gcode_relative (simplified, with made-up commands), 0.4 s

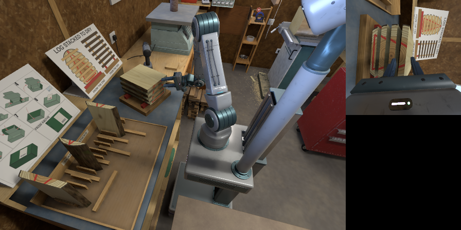R 404 -294 204, 97 3 -26, 26 10 96, 40. Base. Camera 160 547 844, 14 -67 -73, -97 -23 2

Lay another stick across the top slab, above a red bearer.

G91 G1 X16.1 Y52.5 Z3.2 A-2.4 B11.5 C11.6 S40.0
